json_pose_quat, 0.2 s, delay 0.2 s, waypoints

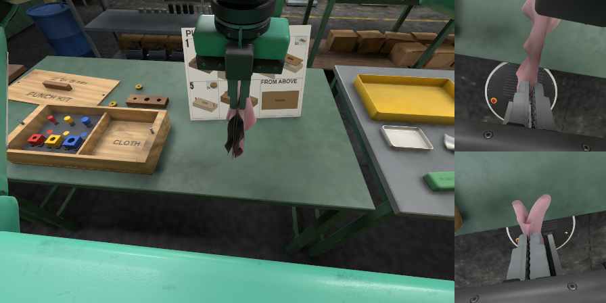R 505 11 1106, -13 1 -99, 0 -100 -1, 2. L 399 13 1109, 12 0 -99, 0 -100 0, 5. Base. Head 6 53. Camera 129 5 1321, 60 6 -80, 10 -100 0
{"right": {"position": [0.505, 0.011, 1.106], "rotation": [0.004, -0.998, -0.001, 0.066], "gripper": 0.002}, "left": {"position": [0.399, 0.013, 1.109], "rotation": [0.001, -0.998, 0.002, -0.058], "gripper": 0.005}, "base": [0.000, 0.000, 0.000], "head": [0.099, 0.919]}

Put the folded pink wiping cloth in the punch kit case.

{"right": {"position": [0.505, 0.012, 1.106], "rotation": [0.004, -0.998, 0.003, 0.066]}, "left": {"position": [0.399, 0.015, 1.109], "rotation": [0.000, -0.998, 0.003, -0.057], "gripper": 0.000}, "base": [0.011, 0.055, 0.000], "head": [0.098, 0.919]}
